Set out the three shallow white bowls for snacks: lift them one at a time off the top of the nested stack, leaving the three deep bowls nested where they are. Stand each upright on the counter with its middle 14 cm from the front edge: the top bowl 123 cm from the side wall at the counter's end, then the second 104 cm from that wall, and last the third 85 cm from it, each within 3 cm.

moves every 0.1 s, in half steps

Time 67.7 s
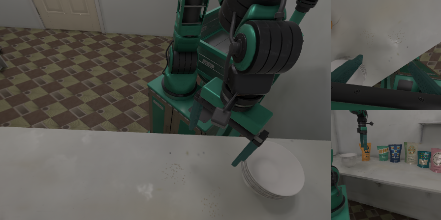C552 R535608308500600500430500571128e527511409

R501498502500500500460
R514500508497500497460
R533504520490500491460
R546506528484500485460
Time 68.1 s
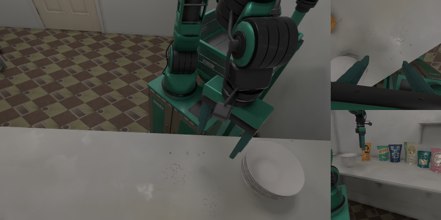C552 R539608310505600495430506571088e527510413

R554508531477500478460
R558508530474500475460
R555506529473500474460
R554506525475500473476
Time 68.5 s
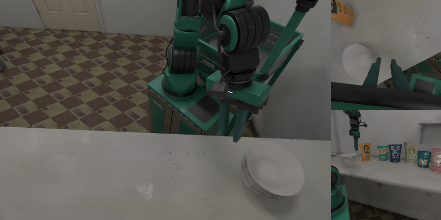C552 R550610316522595477434532568024e526510429

R554506525476500475500
R558510526476500475500
R563514528474500475500
R556520520480500482500
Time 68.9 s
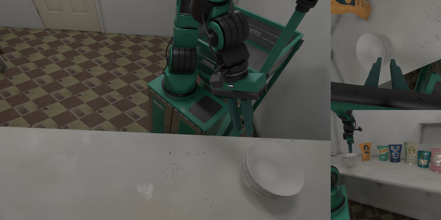C552 R563613322538584460442555560024e526511442

R541526506
R525522497
hold
R503500501
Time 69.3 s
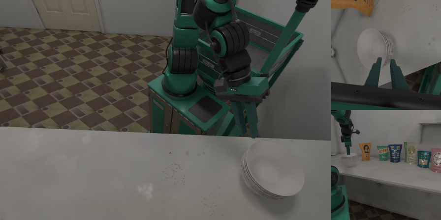C552 R567617321540582459443557559024e526511441

hold
hold
hold
hold
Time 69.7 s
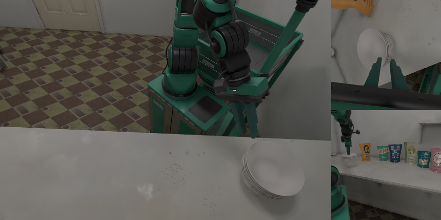C552 R567617321540582459443557559024e526511441

R503498503
hold
hold
R504500501
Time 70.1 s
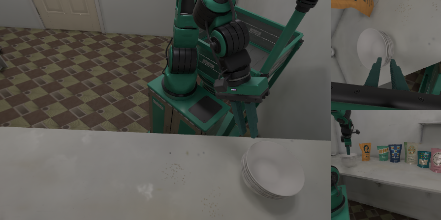C552 R567617322540582459443557559024e526511441

R508512493499500498500
R513526484
R515534482
R517532483
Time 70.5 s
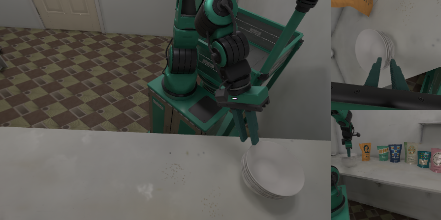C552 R569623318540582459443557559024e526510435

R515528484
R512522487
R508514493
R507510495
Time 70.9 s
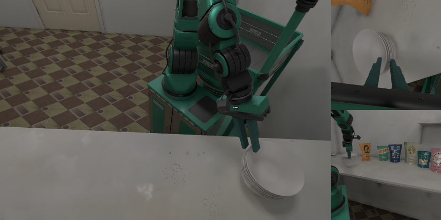C552 R571627315540582459443557559024e527510428

hold
hold
R503498501500500500476
hold
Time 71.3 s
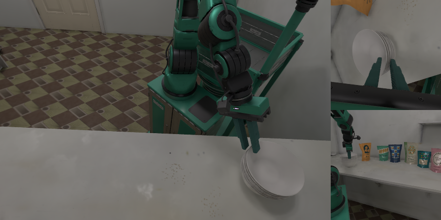C552 R571628315540582459443557559024e527510427

hold
hold
hold
hold
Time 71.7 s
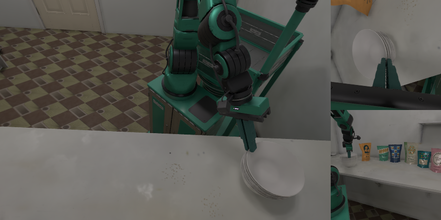C552 R571628315540582459443558559003e527510427

hold
hold
R503480503
R501458502
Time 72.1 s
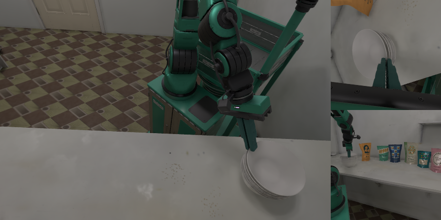C552 R571625315540582459443557559003e527510428

R490434502
R474426503
R443434506
R413458506
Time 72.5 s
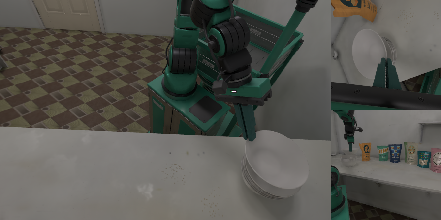C552 R562612316540582459443557559003e526511437

R396482508
R392494507
R390504508
R390508508
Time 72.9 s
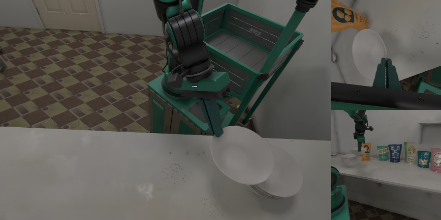C552 R538611317541582459443558559003e526511438

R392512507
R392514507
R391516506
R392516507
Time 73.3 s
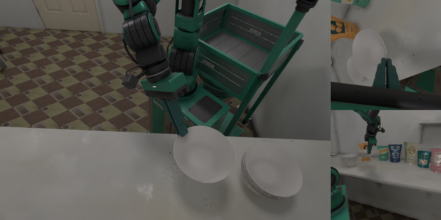C552 R514614318541582459443558559003e524510430

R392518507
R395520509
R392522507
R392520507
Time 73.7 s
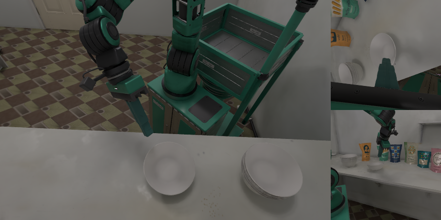C552 R490619320541582459443558559000e518510416

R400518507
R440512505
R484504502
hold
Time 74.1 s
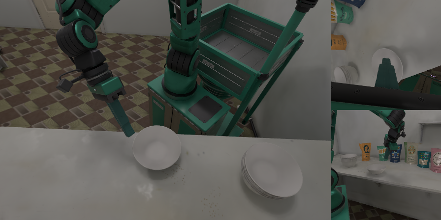C552 R479621321541582459443558559000e511512407

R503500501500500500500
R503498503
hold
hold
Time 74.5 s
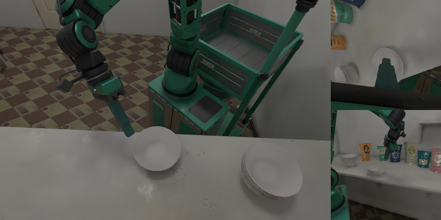C552 R479621321541582459443558559000e511512407

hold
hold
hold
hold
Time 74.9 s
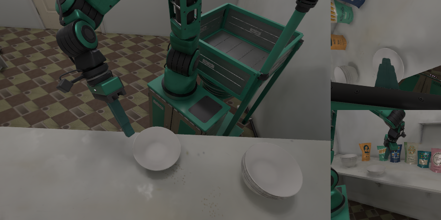C552 R479621321541582459443558559000e511512407

hold
R502506518500500500524
R502516540
R503528561
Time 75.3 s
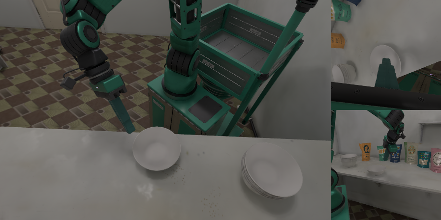C552 R479624326541581459443558559000e512512408

R505536573499500503500
R507542572
R510544558
R512542534
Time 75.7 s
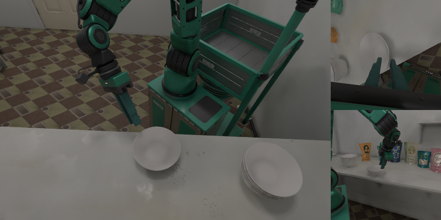C552 R480634339540581458443558558024e513511413

R515532512
R511518500
hold
hold
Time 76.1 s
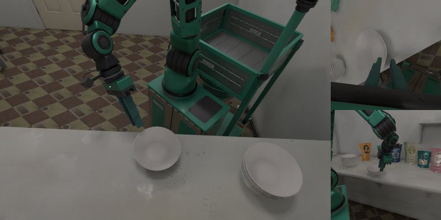C552 R482637340540582459443558558024e512511412

hold
hold
R509512495
R514524486
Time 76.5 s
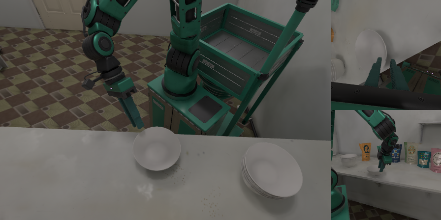C552 R483639338540582459443558558024e512511411

R517528483
R515522488
R512516491
R507510495
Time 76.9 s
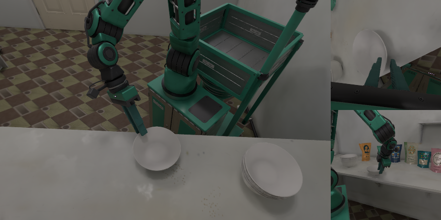C552 R485644336540582459443558558024e510512407

hold
R503498501
R503496501500500500476
hold
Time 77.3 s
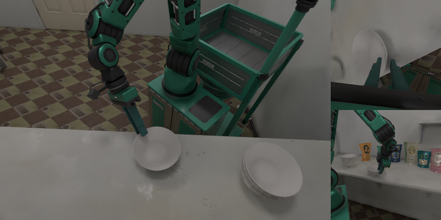C552 R486644335540582459443558558024e510512406

hold
hold
hold
hold
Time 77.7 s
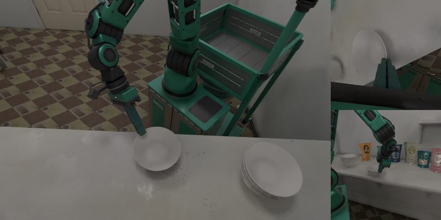C552 R486644335540582459443558558002e510512406

hold
hold
hold
hold
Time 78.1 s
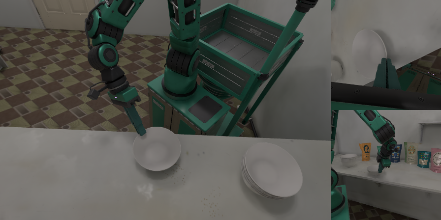C552 R486644335540582459443558558002e510512406

hold
hold
R498478501
R487464500
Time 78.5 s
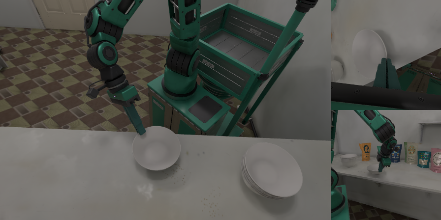C552 R485642335540582459443557558002e510512407

R458468496
R428482490
R406492487
R398498488
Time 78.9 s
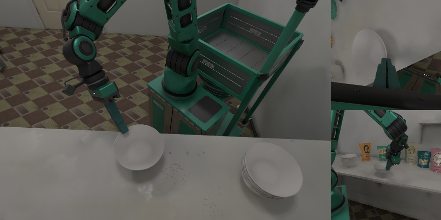C552 R468639333540582459443557558002e504514401

R393500486
R390498485e400554419
R395498485e400558430
R393500486e394560454
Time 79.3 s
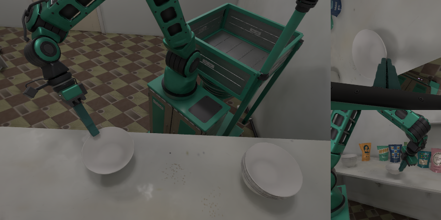C552 R444639330540582460442557559002e487522389

R395500487e386558486
R397498486498502501500e385558510
R400496488e389560517
R410496488e396562519
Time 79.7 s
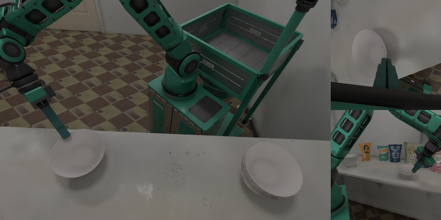C552 R422639327540582460443557559002e468531391

R422498490e406562517
R433502492e414560516
R455512493e432554506
R473524497
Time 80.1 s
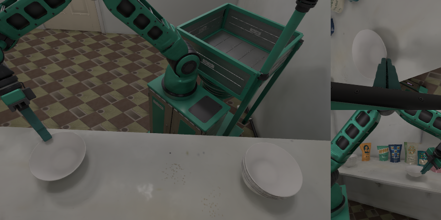C552 R409641324540582459443557559002e454539396

R489524500
R498516501
hold
hold
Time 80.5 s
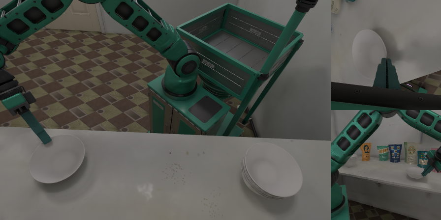C552 R408644324540582459443557559002e452541395

R503498503
hold
hold
R503498501
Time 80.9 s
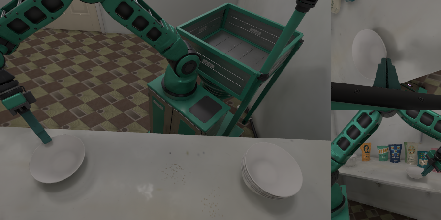C552 R408644324540582459443557559002e452541395

R503498501500500500522
hold
hold
hold
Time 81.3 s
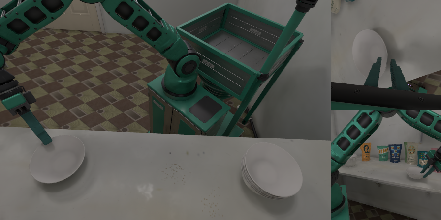C552 R408644324540582459443557559024e452541395

hold
hold
R503488503
R505466502
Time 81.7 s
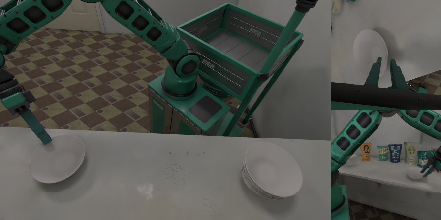C552 R408642324540582459443557559024e452541396

R524448502
R556444501
R585456499
R597472499
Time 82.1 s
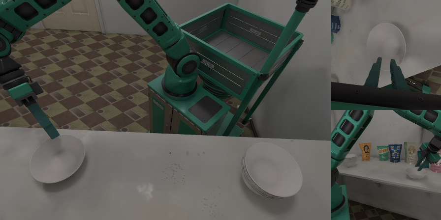C552 R421633324540582459443557559024e462532398

R608482499
R605488502
R609486501
R604488500
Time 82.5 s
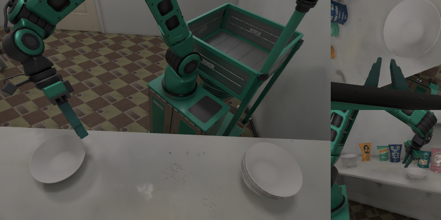C552 R444630324540582458443557559024e482521400

R606486500
R609486501
R606486500
R604486500
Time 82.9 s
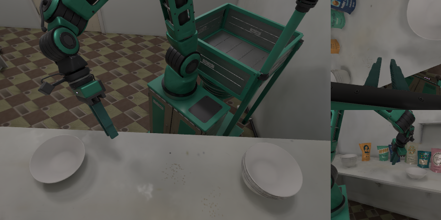C552 R467627323540582459443557559024e499514406

R604486500
R606486500
R608486499
R606486500
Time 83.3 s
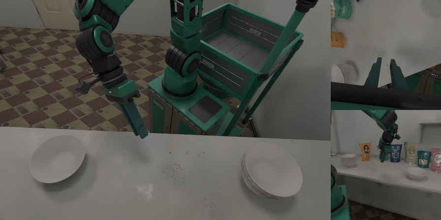C552 R490625323540582459443557559024e514511414

R607486501
R609486501
R608486499
R606486500
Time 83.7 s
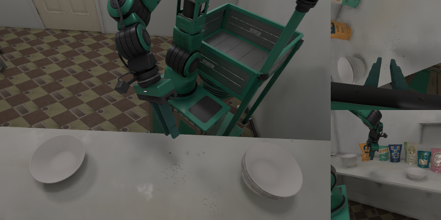C552 R513623322540582459443557559024e527510424

R604486500
R608486499
R608486499
R604486500
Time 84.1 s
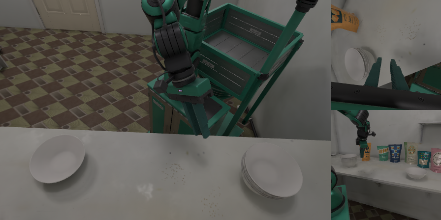C552 R536620322540582459443557559024e535511433

R608488499
R607490497
R603496496
R598502494
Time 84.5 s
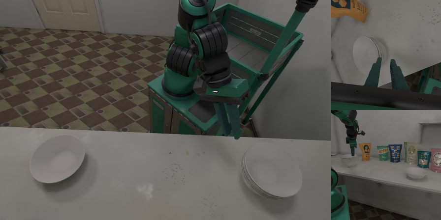C552 R558619321539582459443557559024e539512439

R578510491
R553518487
R528516490
hold
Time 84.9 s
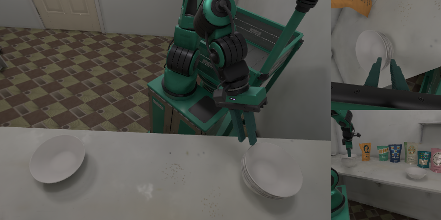C552 R568623319540582459443557559024e537511435

hold
R501498502
hold
hold
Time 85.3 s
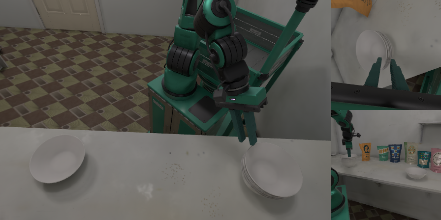C552 R568623319540582459443557559024e537511435

R507512495
R513526489
R517528488
R516522490
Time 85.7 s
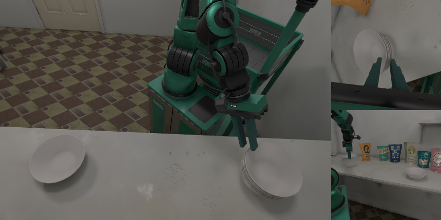C552 R570628316540582459443557559024e535510430

R510516492
R507510495
R504504499
hold
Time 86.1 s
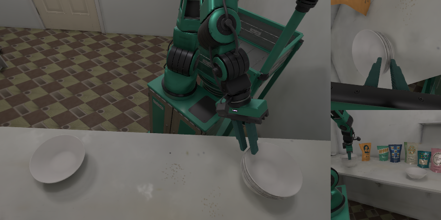C552 R571630315540582459443557559024e533510426

hold
R503498501500500500476
hold
hold
